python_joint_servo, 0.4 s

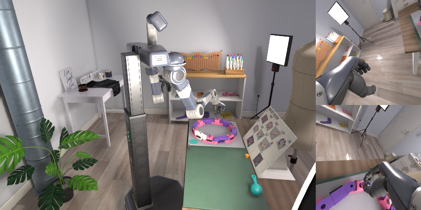R joints -9 32 -31 63 0 -56 26, 568 32 104, 0 0 -100, 97 26 0, 9, tips 15 33 124, 23 54 125, 7 59 125, -10 43 56, -22 41 51. L joints 33 13 39 109 27 -103 -59, 303 471 212, 0 0 -100, -100 -8 0, 49, tips 15 -15 124, 21 -79 125, 4 -79 125, -12 -79 122, -28 -81 109. Torso joints 693. Base. Camera -400 -1278 849, 31 87 -38, 94 -35 -4
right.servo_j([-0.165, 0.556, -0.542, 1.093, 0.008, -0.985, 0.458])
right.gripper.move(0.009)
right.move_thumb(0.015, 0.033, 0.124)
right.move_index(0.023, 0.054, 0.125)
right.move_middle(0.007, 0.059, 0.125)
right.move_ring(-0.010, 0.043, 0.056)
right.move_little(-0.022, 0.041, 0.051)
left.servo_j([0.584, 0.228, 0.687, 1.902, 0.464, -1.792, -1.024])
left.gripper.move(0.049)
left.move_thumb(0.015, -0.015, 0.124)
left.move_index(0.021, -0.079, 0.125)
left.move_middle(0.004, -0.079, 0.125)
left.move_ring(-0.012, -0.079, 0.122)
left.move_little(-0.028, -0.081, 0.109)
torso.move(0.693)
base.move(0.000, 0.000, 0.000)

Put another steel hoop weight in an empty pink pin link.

right.servo_j([-0.169, 0.553, -0.543, 1.073, 0.003, -0.963, 0.466])
right.gripper.move(0.000)
right.move_thumb(0.015, 0.046, 0.120)
right.move_index(0.023, 0.049, 0.123)
right.move_middle(0.006, 0.049, 0.120)
right.move_ring(-0.011, 0.043, 0.056)
right.move_little(-0.021, 0.041, 0.052)
left.move_index(0.021, -0.079, 0.126)
left.move_middle(0.004, -0.078, 0.125)
left.move_little(-0.027, -0.081, 0.109)
